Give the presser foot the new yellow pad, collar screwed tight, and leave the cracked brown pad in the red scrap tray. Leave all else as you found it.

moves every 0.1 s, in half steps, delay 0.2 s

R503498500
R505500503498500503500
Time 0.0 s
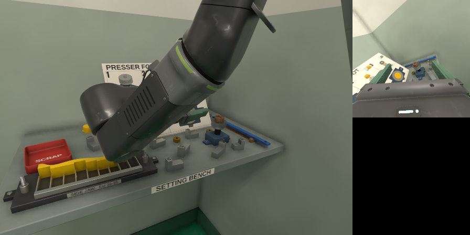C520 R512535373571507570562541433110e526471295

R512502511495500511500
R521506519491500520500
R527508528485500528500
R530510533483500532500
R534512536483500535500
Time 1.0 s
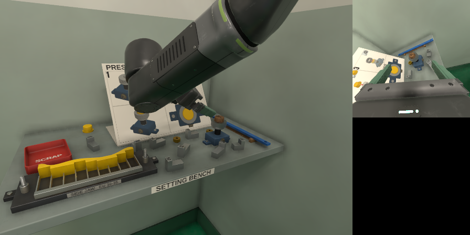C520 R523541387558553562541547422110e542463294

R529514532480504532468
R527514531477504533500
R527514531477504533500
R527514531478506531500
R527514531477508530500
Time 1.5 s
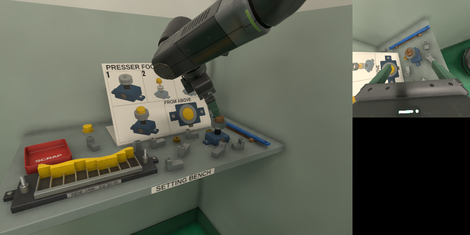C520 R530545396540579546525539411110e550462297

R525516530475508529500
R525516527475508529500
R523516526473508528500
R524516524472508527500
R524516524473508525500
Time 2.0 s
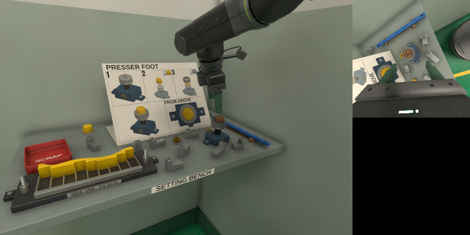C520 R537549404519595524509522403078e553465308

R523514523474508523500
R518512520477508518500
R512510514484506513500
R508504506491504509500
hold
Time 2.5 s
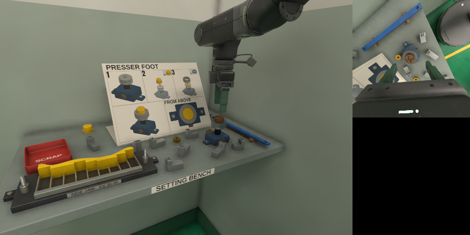C520 R542553411501600501500501400078e556471321

hold
R498500496500500500500
hold
R500504500500504500500
R500510500500512500500
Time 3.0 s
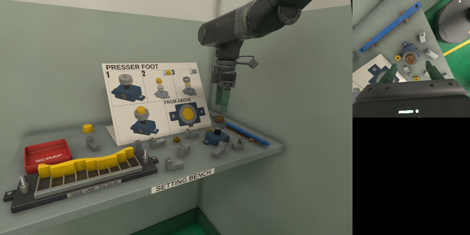C520 R542554411500600500499500400078e556472322

R500520500500522500500
R501528498500530500492
R500534500500534500500
R500536500500536500500
R500538500498538499500
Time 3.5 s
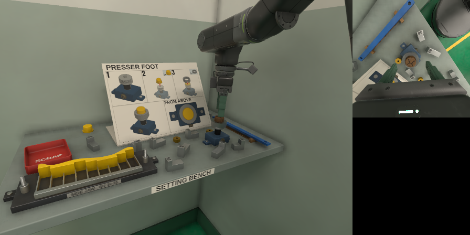C520 R542560411500600500478500402078e556473324

R501538498500536500500
R501532498500530500500
R500522497500522500500
R498514499500512500500
hold
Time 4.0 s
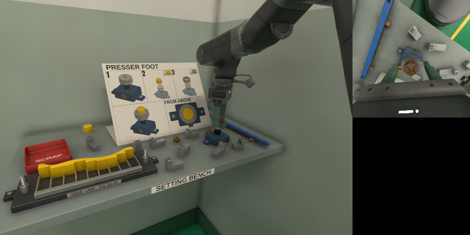C520 R542569412500600499451499413070e555475327

hold
R501496498500500500460
R501498498500500500460
R500498497500500500460
hold
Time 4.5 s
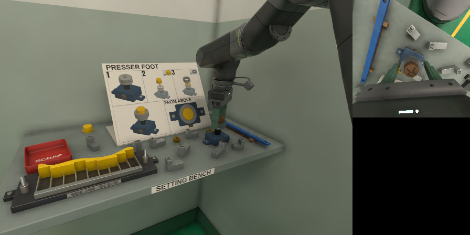C520 R542570412500600499449499414070e555476327

hold
R500498497500500500460
R500498497500500500490
R500498497500500500490
R500498497500500500490
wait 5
R500498497500460500500
R501498496500418500500
R501498496500398500500
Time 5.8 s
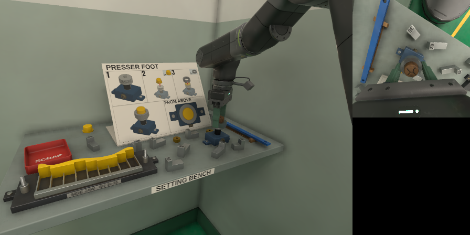C520 R542570412500600499458499409055e555476327

R501498496500398500500
R501498496500398500500
R501498496500400500500
R500498497500400500500
R500498497500400500500
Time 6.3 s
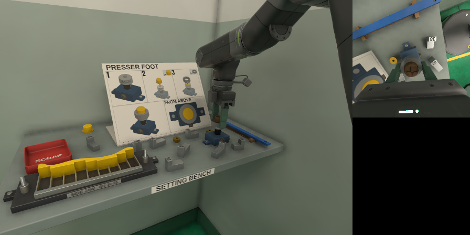C520 R542570411501600499540499408054e554475327

R500498497500400500500
R502498497500398500500
R502498497500398500500
R501498498500406500510
R500498497499442502500
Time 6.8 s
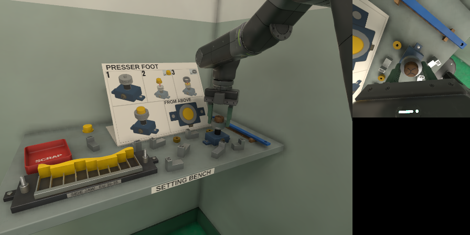C520 R542569411501600500597499477054e554475326

R500498497499478502500
hold
hold
hold
R501498498500508500500
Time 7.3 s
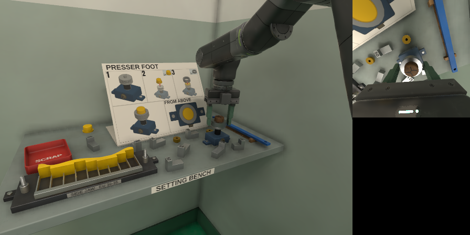C520 R542569411500600500599500512064e555475327

R501498498500546500500
R500500497500588500500
R500500497500610500500
R500498497501614498500
R501498498501614498500
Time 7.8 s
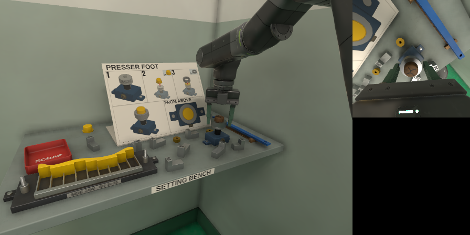C520 R542570411500600500591500460064e555475327

R500498497500614500500
R501498498500614500500
R501498498500612500500
R498498499500612500500
R498498499500614500500
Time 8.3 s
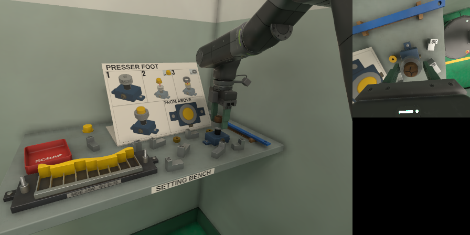C520 R542569411500600500511499401064e555475327

R500498497500614500500
R500498497500614500500
R500498497500612500500
R501500498500612500500
R501500498500614500500
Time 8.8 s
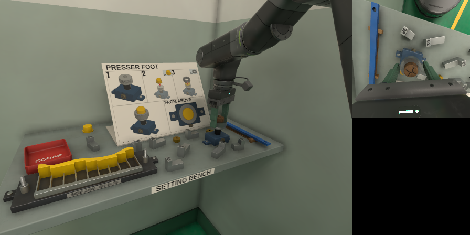C520 R542569411500600499420500441064e555475327

R498498499500614500500
R498498499500614500500
R500498497500614500500
R501498498500612500500
R501498498500612500500
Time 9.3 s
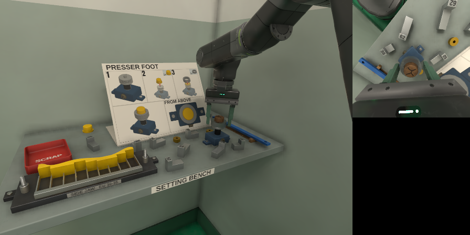C520 R542570411500600500408500540064e555475327

R501498498500614500500
R500498497500614500500
R498498499500614500500
R498498499500614500500
R501498498501612498500
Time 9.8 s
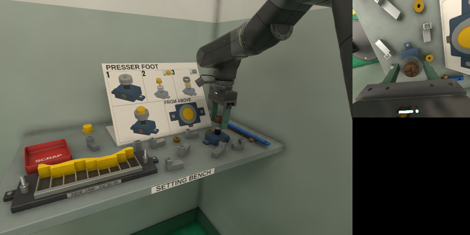C520 R542569412500600500488500599064e555475327

R501498498501612498500
R500498497500614500500
R500500497500606500500
R501500498500566500500
R501498498502524501500
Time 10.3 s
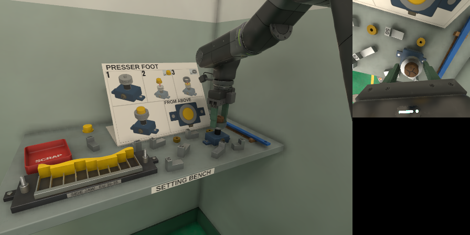C520 R542569412500600500579500562064e555475327

hold
R500498497500500500460
R498500499500500500460
R498498499500500500460
hold
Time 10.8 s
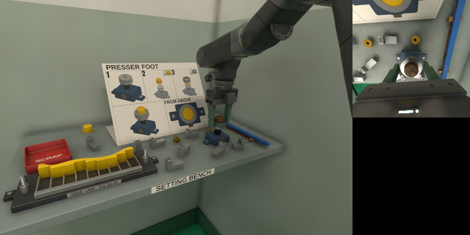C520 R542570412500600500585500553064e555475327

R501498498501500498460
R500498497500500500490
R500498497500500500490
R500498497501500498490
hold
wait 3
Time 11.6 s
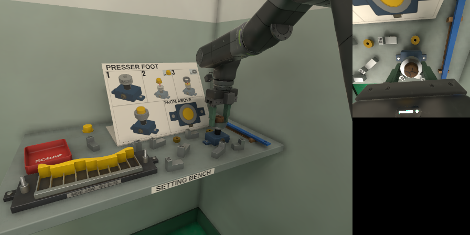C520 R542569412500600500585500552054e555475327

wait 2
R500498497500456500500
R500498497500412500500
R500498497500396500500
R500498497500396500500
R500498497500394500500
R500498497500394500500
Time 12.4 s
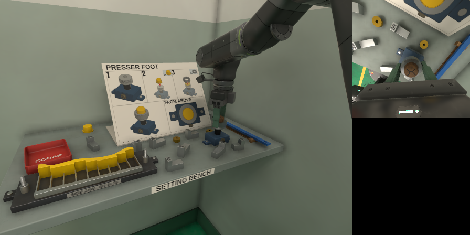C520 R542569412500600500532500595054e555475327

R500498497502394501500
R501498496502394501500
R501498496502394501500
R500498497500394500500
R500498497500394500500
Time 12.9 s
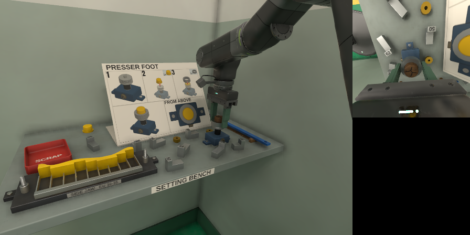C520 R542569411500600500432500573054e555475327

R500498497500394500500
R500498497500394500500
R500498497499394502500
R500498497499394502500
R500498497499394502500
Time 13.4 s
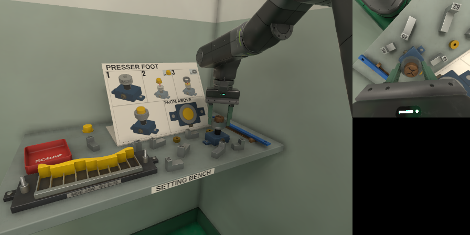C520 R542569411500600500400500494054e555475327

R500498497499394502500
R500498497499394502500
R500498497499394502500
R500498497499394502500
R500498497500394500500
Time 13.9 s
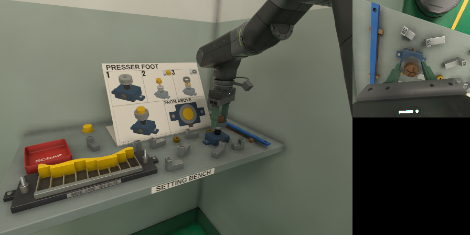C520 R542569411500600500449500414054e555475327

R500498497500394500500
R500498497500394500500
R500498497498394499500
R500498497498394499500
R500498497500394500500
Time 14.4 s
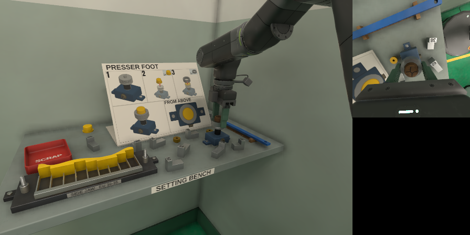C520 R542569412500600500551500414054e555475327

R500498497500394500500
R500498497500394500500
R500498497500394500500
R500500497500402500510
R500500497500438500500
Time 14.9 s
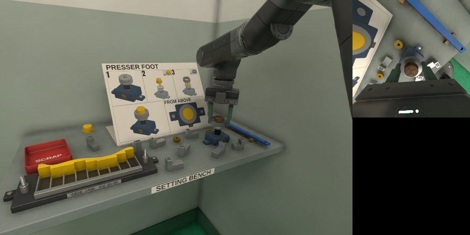C520 R542569412500600500599500484054e555475327

R500500497500476500500
hold
hold
R500498497
R500498497500508500500
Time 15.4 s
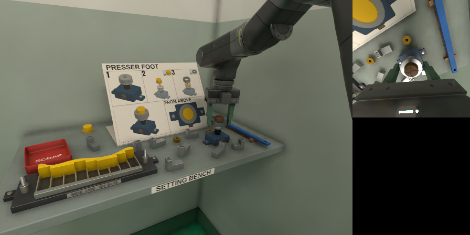C520 R542569412500600500599500512064e555475327

R501498498500546500500
R501498498500588500500
R501498498501610498500
R500498497501614498500
R500498497500614500500
